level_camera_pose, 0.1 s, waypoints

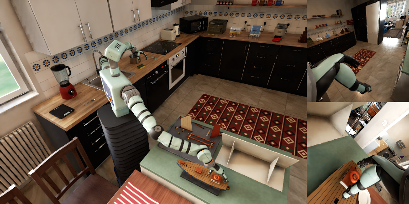R 311 1039 632, 1 100 -1, 84 -1 -55, 81, tips 13 -7 104, 20 87 105, 5 87 106. L -159 727 1764, 27 82 -50, -88 0 -48, 62, tips 13 -2 105, 20 -77 106, 5 -77 106. Base. Camera 1164, -4 58 81, 100 7 0
R578760408501600499584499445081t500500500i500500500m500500500 L460682691527582450412500452062t500500500i500500500m500500500 B500500500

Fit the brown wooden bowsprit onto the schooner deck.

Rt500496499i500502499m501502499 L460682691528582450412500452063 B500499500
